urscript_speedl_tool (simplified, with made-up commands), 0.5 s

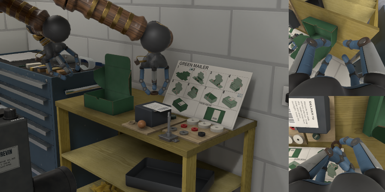R 46 456 1738, 1 100 -9, 4 9 100, 0, tips 0 33 118, 26 -1 182, 0 -3 159, -26 -1 181. L -378 402 1902, 56 83 2, -81 56 -18, 60, tips 0 40 179, 40 0 179, 0 -40 179, -40 0 178. Base. Camera 573, 0 27 96, 100 0 0

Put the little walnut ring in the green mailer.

right: speedl(in_tool([0.127, -0.056, -0.021, -0.30, -0.01, 0.01]), a=5)
right: rq_move(255)
right: set_thumb([0.000, 0.000, 0.000])
right: set_index([0.000, 0.000, 0.000])
right: set_middle([0.000, 0.000, 0.000])
right: set_ring([0.000, 0.000, 0.000])
left: speedl(in_tool([0.001, 0.000, 0.000, 0.00, 0.00, 0.00]), a=5)
left: rq_move(177)
left: set_thumb([0.000, 0.000, 0.000])
left: set_index([0.000, 0.000, 0.000])
left: set_middle([0.000, 0.000, 0.000])
left: set_ring([0.000, 0.000, 0.000])
set_base([0.000, 0.000, 0.000])
